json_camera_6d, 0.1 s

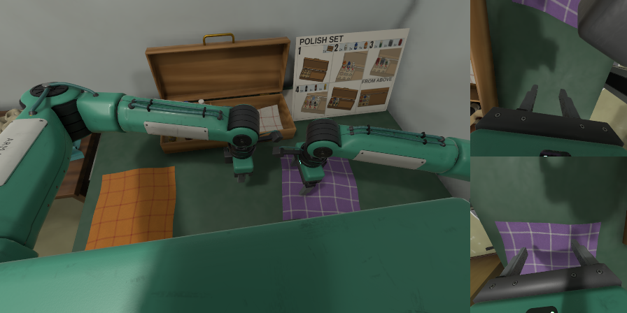R 202 67 641, 1 52 85, -12 -85 52, 91. L 15 45 611, -1 53 85, 9 84 -53, 45. Base. Head -8 58. Camera 1414, 0 -53 -85
{"right": {"position": [0.202, 0.067, 0.641], "rotation": [-0.993, 0.104, -0.057, -0.118, -0.847, 0.518], "gripper": 0.091}, "left": {"position": [0.015, 0.045, 0.611], "rotation": [0.996, -0.074, 0.059, 0.094, 0.844, -0.528], "gripper": 0.045}, "base": [0.000, 0.000, 0.000], "head": [-0.139, 1.011]}

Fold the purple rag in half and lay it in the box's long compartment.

{"right": {"position": [0.235, 0.068, 0.639], "rotation": [-0.996, 0.077, -0.040, -0.087, -0.849, 0.521], "gripper": 0.080}, "left": {"position": [0.043, 0.048, 0.613], "rotation": [0.998, -0.052, 0.047, 0.069, 0.845, -0.530], "gripper": 0.045}, "base": [0.000, 0.000, 0.000], "head": [-0.141, 1.011]}
